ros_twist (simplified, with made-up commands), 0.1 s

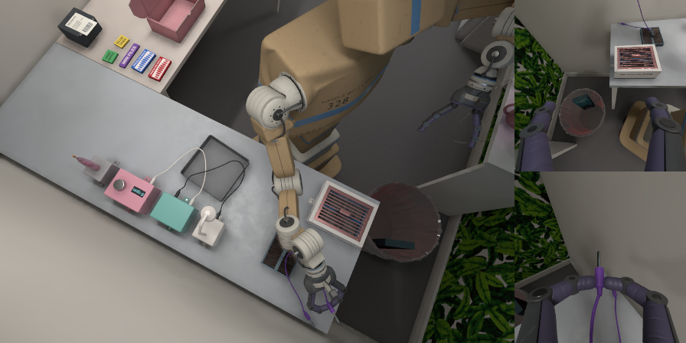R 572 -431 212, 82 -14 -55, -16 -99 1, 7, tips 0 -13 130, 0 11 130. L 372 156 309, 43 -53 -73, -83 -55 -9, 126, tips 0 75 146, 0 -74 147. Base. Camera 296 -516 1087, -20 16 -97, 57 82 2

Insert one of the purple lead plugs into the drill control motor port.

right_twist: {linear: {x: -0.001, y: 0.018, z: 0.230}, angular: {x: -0.03, y: -0.17, z: -0.61}}
right_gripper: {position: 0.000}
right_thumb: {thumb_x: 0.000, thumb_y: 0.000, thumb_z: 0.000}
right_index: {index_x: 0.000, index_y: 0.000, index_z: 0.000}
left_twist: {linear: {x: 0.000, y: 0.000, z: 0.000}, angular: {x: 0.00, y: 0.00, z: 0.00}}
left_gripper: {position: 0.126}
left_thumb: {thumb_x: 0.000, thumb_y: 0.000, thumb_z: 0.000}
left_index: {index_x: 0.000, index_y: 0.000, index_z: 0.000}
cmd_vel: {linear: {x: 0.000, y: 0.000}, angular: {z: 0.00}}
